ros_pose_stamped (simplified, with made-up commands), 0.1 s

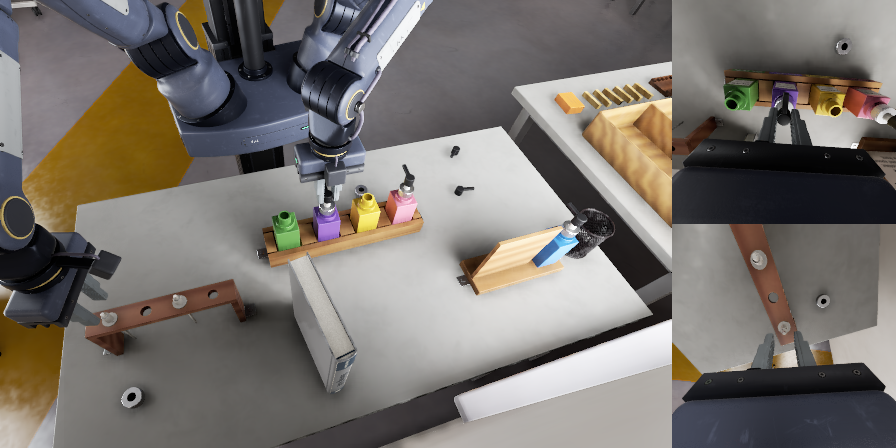R 506 -427 167, 0 0 -100, 92 -39 0, 28. L 447 -17 159, 0 0 -100, 17 99 0, 18. Base. Camera 826 -215 693, -48 28 -83, 44 90 5
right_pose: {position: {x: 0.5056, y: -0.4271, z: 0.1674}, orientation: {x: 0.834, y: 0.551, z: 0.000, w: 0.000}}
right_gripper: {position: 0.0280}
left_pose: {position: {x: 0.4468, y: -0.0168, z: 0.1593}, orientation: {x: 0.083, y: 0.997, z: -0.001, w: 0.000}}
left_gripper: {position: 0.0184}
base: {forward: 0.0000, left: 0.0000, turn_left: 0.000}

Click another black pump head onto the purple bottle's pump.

left_pose: {position: {x: 0.4467, y: -0.0169, z: 0.1592}, orientation: {x: 0.083, y: 0.997, z: -0.002, w: 0.000}}
left_gripper: {position: 0.0294}
base: {forward: 0.0000, left: 0.0001, turn_left: 0.000}
